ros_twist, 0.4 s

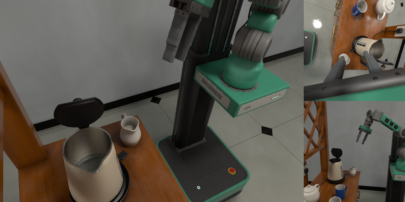R 199 -436 399, 16 -36 -92, 42 -82 39, 51. Camera 568 -686 663, -65 34 -68, 44 90 3

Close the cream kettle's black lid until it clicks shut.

twist: {linear: {x: -0.062, y: -0.140, z: -0.073}, angular: {x: -0.30, y: 0.58, z: 0.03}}
gripper: {position: 0.000}
